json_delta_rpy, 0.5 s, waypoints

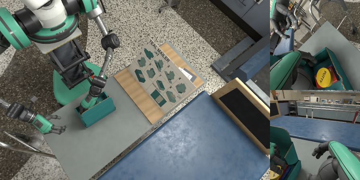R 513 -284 173, 16 57 -81, 99 -8 13, 49, tips 15 15 124, 24 79 126, 7 79 126, -10 40 66, -21 40 59. L 508 -112 91, 16 1 -99, -6 100 0, 69, tips 15 -4 124, 24 -89 126, 6 -89 126, -10 -40 66, -22 -39 59. Base. Camera 837 -186 1141, -21 32 -92, 64 76 12

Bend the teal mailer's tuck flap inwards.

{"right": {"position": {"x": -4.5, "y": 25.8, "z": 31.7}, "rotation": {"roll": -10.3, "pitch": 0.7, "yaw": -1.1}, "grip": 0.34, "thumb": {"thumb_x": 1.3, "thumb_y": 12.6, "thumb_z": -1.0}, "index": {"index_x": -0.2, "index_y": -8.1, "index_z": -0.8}, "middle": {"middle_x": 0.0, "middle_y": -7.1, "middle_z": -1.0}, "ring": {"ring_x": 0.0, "ring_y": 0.0, "ring_z": -1.3}, "little": {"little_x": 0.0, "little_y": 0.0, "little_z": -1.2}}, "left": {"position": {"x": -36.0, "y": 72.9, "z": 15.1}, "rotation": {"roll": -2.4, "pitch": -5.1, "yaw": -0.8}, "grip": 0.54, "thumb": {"thumb_x": 0.1, "thumb_y": -9.6, "thumb_z": 0.0}, "index": {"index_x": 0.0, "index_y": 10.0, "index_z": 0.0}, "middle": {"middle_x": 0.0, "middle_y": 9.1, "middle_z": 0.0}, "ring": {"ring_x": 0.0, "ring_y": 0.4, "ring_z": -0.6}, "little": {"little_x": 0.9, "little_y": 0.8, "little_z": 0.5}}, "base": {"forward": -0.2, "left": 0.0, "turn_left": 0.0}}
